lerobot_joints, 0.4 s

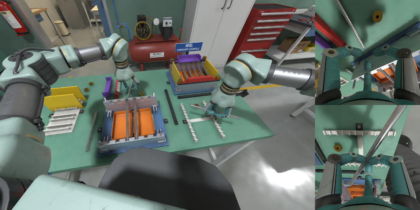R joints 99 39 -101 109 -117 98 48, 481 -177 898, 4 1 -100, -99 16 -4, 6, tips 0 -15 131, 6 7 131, -6 7 130. L joints 94 43 -94 86 -123 107 -67, 562 276 899, 2 1 -100, 24 -97 0, 30, tips 0 23 133, 20 -12 133, -20 -12 132. Torso joints 301. Base. Camera 103 15 1334, 65 13 -75, 19 -98 0
{"right_j1.pos": 99.0, "right_j2.pos": 39.4, "right_j3.pos": -100.6, "right_j4.pos": 109.2, "right_j5.pos": -117.3, "right_j6.pos": 98.2, "right_j7.pos": 48.5, "right_grip.pos": 4, "right_thumb_x.pos": 0.0, "right_thumb_y.pos": -14.9, "right_thumb_z.pos": 131.3, "right_index_x.pos": 6.3, "right_index_y.pos": 7.0, "right_index_z.pos": 130.8, "right_middle_x.pos": -5.6, "right_middle_y.pos": 7.2, "right_middle_z.pos": 130.5, "left_j1.pos": 93.6, "left_j2.pos": 42.8, "left_j3.pos": -93.7, "left_j4.pos": 86.2, "left_j5.pos": -122.8, "left_j6.pos": 106.8, "left_j7.pos": -67.0, "left_grip.pos": 21, "left_thumb_x.pos": 0.0, "left_thumb_y.pos": 23.1, "left_thumb_z.pos": 132.7, "left_index_x.pos": 19.9, "left_index_y.pos": -11.7, "left_index_z.pos": 132.8, "left_middle_x.pos": -19.9, "left_middle_y.pos": -11.5, "left_middle_z.pos": 132.4, "t1.pos": 301.2, "forward.pos": 0.0, "left.pos": 0.0, "turn_left.pos": 0.0}

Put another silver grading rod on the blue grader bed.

{"right_j1.pos": 97.4, "right_j2.pos": 22.4, "right_j3.pos": -93.7, "right_j4.pos": 109.2, "right_j5.pos": -119.8, "right_j6.pos": 103.1, "right_j7.pos": 87.7, "right_grip.pos": 0, "right_thumb_x.pos": 0.0, "right_thumb_y.pos": -6.4, "right_thumb_z.pos": 126.3, "right_index_x.pos": -2.2, "right_index_y.pos": -1.0, "right_index_z.pos": 122.2, "right_middle_x.pos": 1.4, "right_middle_y.pos": -0.8, "right_middle_z.pos": 122.5, "left_j1.pos": 87.0, "left_j2.pos": 31.9, "left_j3.pos": -95.4, "left_j4.pos": 51.2, "left_j5.pos": -118.2, "left_j6.pos": 99.3, "left_j7.pos": -91.0, "left_grip.pos": 21, "left_thumb_x.pos": 0.0, "left_thumb_y.pos": 23.2, "left_thumb_z.pos": 132.7, "left_index_x.pos": 20.0, "left_index_y.pos": -11.8, "left_index_z.pos": 132.7, "left_middle_x.pos": -19.5, "left_middle_y.pos": -12.0, "left_middle_z.pos": 132.3, "t1.pos": 301.7, "forward.pos": 0.0, "left.pos": 0.0, "turn_left.pos": 0.0}
